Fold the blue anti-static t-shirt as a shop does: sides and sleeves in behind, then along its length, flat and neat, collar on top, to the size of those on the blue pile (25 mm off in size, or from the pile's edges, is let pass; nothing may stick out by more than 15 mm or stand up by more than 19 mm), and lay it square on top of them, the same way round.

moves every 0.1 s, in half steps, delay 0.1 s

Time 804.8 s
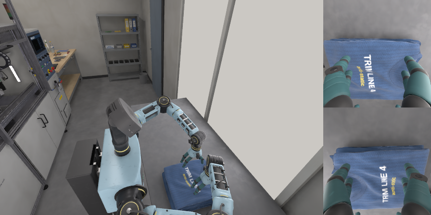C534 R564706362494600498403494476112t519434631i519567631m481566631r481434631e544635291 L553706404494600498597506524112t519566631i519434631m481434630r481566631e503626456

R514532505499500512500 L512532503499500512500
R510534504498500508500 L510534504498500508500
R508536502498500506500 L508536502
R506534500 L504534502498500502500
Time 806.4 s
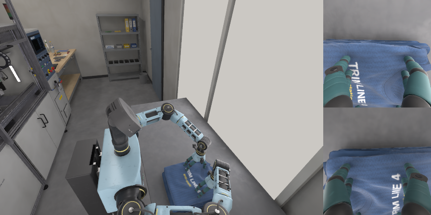C534 R571719363486599496404486476112t519434631i519567631m481566631r481434631e545643299 L559719406487599496596514523112t518566631i519434631m481433631r481566631e509636450

R502500500t499499500 Lr500501500
Lt500501499
hold
Rt500499500 Lr500501499
L500500500
R502500500 L502500500
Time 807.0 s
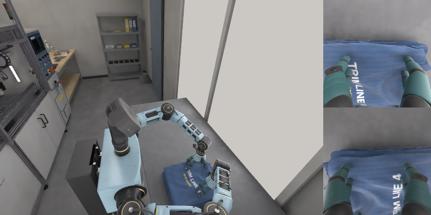C534 R572719363487599497404486476112t518434631i519567631m481566631r481434631e545644300 L560719406487599497596514524112t518565631i519434631m481433631r481566632e509636449

R506500500 L506500502t501501499
R510502502 L508502502
R512502501t501499500 L510500504t501502499
R512500501 L512500501
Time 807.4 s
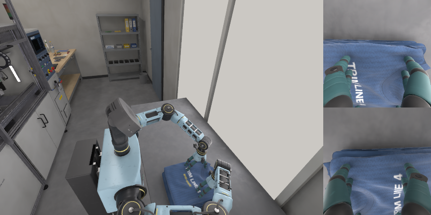C534 R573719364487599496404486476112t518434631i519567631m481566631r481434631e545644300 L561719406487599496596514524112t519566631i519434631m481433631r481566631e509636449

R514500501 L512500503t500501500
R512500501t500500499 L512500501r500502499
R510500502 L510500502
R506500500 L506500502
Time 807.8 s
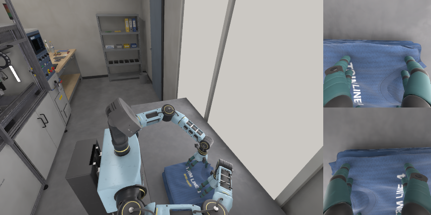C534 R575719364486599496404486476112t519434632i519567631m481566631r481434631e545644302 L563719407487599496596514523112t519567631i519434631m481433631r481565631e510637447

hold
hold
Lt500500501
Lt500499501
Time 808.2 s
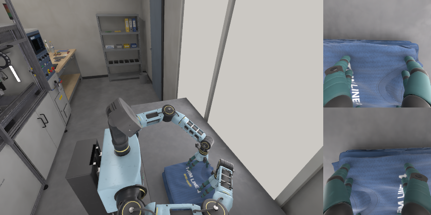C534 R576719364486599496404486476112t519434631i519567631m481566631r481434631e545645303 L564719407487599496596514523112t519567631i519434631m481433631r481567631e510637447

R498498500 L498498500
R498490500 L498490500
R498480500 L498480500t499500500
R500470500 L500468500
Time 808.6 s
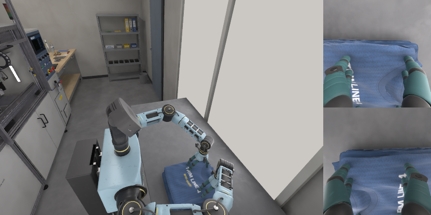C534 R576718364486599496404486476112t519434631i519567631m481566631r481434631e545644303 L564718407487599496596514523112t519566632i519434631m481433631r481567631e510637447

R500462500 L500460500r500499500
R502458500502500498500 L500456500502500498500
R502454500502500496500 L504454502502500496500t501500500r500499501
R506454500502500492500 L508454502502500492500
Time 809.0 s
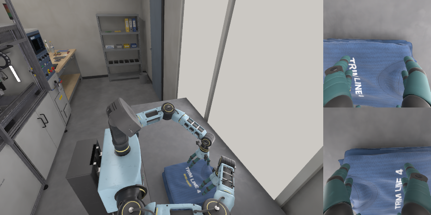C534 R577712364487599497404487476112t519434631i519567631m481566631r481434631e545642302 L565712407488599497596513524112t518566632i519434631m481433631r481566631e510634448

R510456502502500490500e500472500 L514456503502500492500
R514458505502500490500 L518460505502500490500e502478494
R516460505502500490500 L522462507504500490500
R516466505502500492500 L522466505
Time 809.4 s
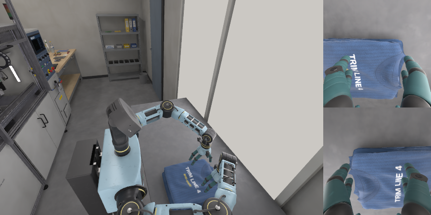C534 R579704365493600498403492476112t519434631i519567631m481566631r481434631e545637300 L568704408493600498597508524112t519566632i519434631m481433631r481566631e509630449

R514472503502500494500 L518472503502500494500
R508482502502500496500 L512482501
L504492502500500496500
hold
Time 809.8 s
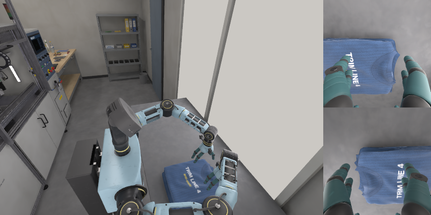C534 R582700366496600499403496476112t519434631i519567631m481566631r481434631e545635301 L571700409496600499597504524112t519566632i519434631m481433631r481566631e509627448

R498498500
hold
R496498498 L496498500
R486490493500500498500 L484490499
R473480485 L470480499502500498500
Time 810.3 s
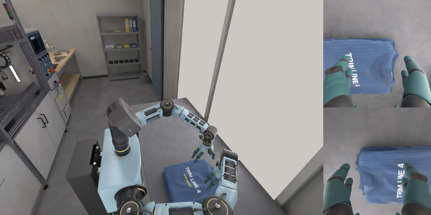C534 R582700366496600499403496476112t519434631i519567631m481566631r481434631e545634301 L571700409497600499597503524112t519566632i519434631m481433631r481566631e509627448

R459470478502500496500 L454470500502500496500
R451464472502500496500 L442464503502500496500
R442460467502500496500 L434458503502500496500
R438456465500500496500 L430456503502500496500
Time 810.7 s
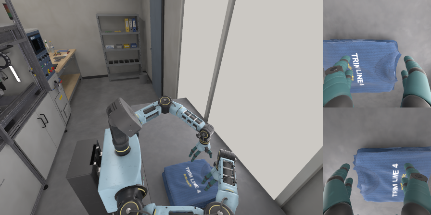C534 R576696363499600500403499476112t519434631i519567631m481566631r481434631e544632294 L565696409499600500597501524112t519566632i519434631m481433631r481566631e505623453

R436454463500500496500 L426454504502500496500
R436452463500500496500 L424452504500500496500
R434452463502500496500e479474449 L424452504500500496500
R436452465502500496500e478472451 L426454504
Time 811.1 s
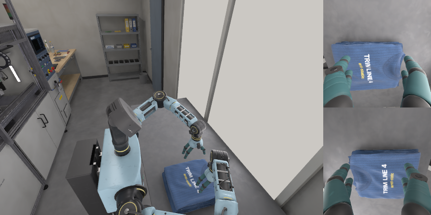C534 R566688357503600501403503476112t519434631i519567631m481566631r481434631e541628283 L553688410503600500597497524112t519566632i519434631m481433631r481566631e496617461

R438456465500500496500 L430456503502500498500
R442460467500500498500 L434458503502500498500
R450464470500500498500 L442464503502500498500
R459470476 L452470500502500498500
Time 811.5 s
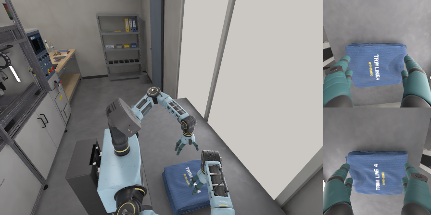C534 R555680351506600502403506476112t519434631i519567631m481566631r481434631e537623274 L541680410506600501597494524112t519566632i519434631m481433631r481566631e488614467

R473480485 L468482500
R486490493498500500500 L484490501
hold
hold
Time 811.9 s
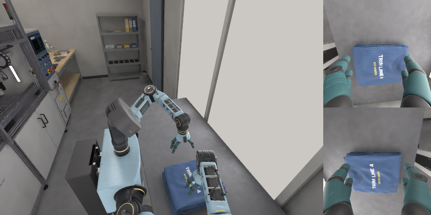C534 R550676348507600502403507476112t519434631i519567631m481566631r481434631e535622271 L534676411507600502597492524112t519566632i519434631m481433631r481566631e483613469

R498500500
hold
hold
L496498498
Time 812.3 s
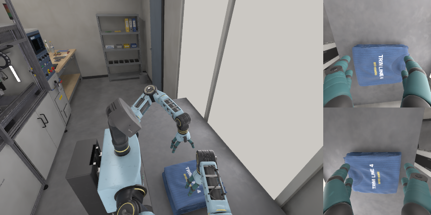C534 R550676348507600501403507476112t519434631i519567631m481566631r481434631e535622271 L535676411507600502597493524112t519566632i519434631m481433631r481566631e483613469

hold
hold
hold
hold
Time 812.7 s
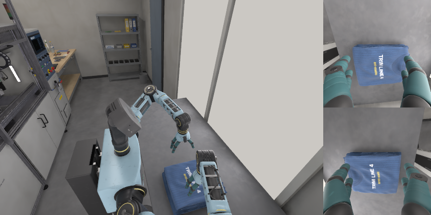C534 R550676348507600501403507476112t519434631i519567631m481566631r481434631e535622271 L534676411507600502597493524112t519566632i519434631m481433631r481566631e483613469

hold
hold
hold
hold
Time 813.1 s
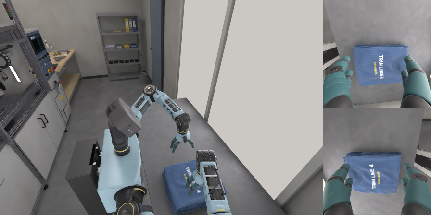C534 R550676348507600501403507476112t519434631i519567631m481566631r481434631e535622271 L534676411507600502597493524112t519566632i519434631m481433631r481566631e483613469

done
